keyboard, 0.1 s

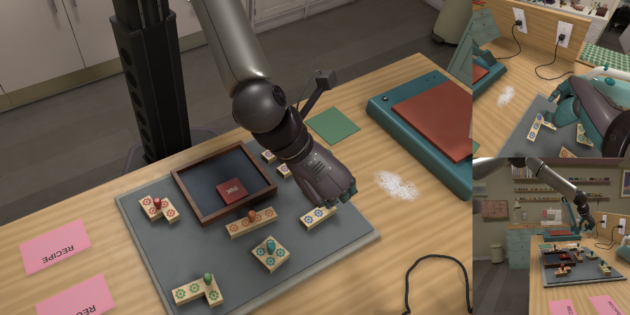R 176 605 447, 31 86 39, 62 13 -77, 12, tips 15 27 124, 15 65 125, 6 44 74, -10 40 66, -21 39 60. Camera 767, 0 77 64, 100 0 0

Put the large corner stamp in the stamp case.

> f5 w1 x1
